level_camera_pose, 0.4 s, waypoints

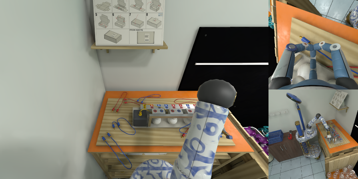R 537 692 350, 42 90 -8, -88 43 19, 0, tips 0 -5 134, 6 4 136, -7 4 135. Base. Head 0 40. Camera 1606, 0 64 76, 100 0 0
R634673338542590492412543519000t500500500i500500500m500500500 B500500500 E500500

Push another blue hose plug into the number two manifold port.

R635672338542590493412543522000t500509493i487493489m513493489
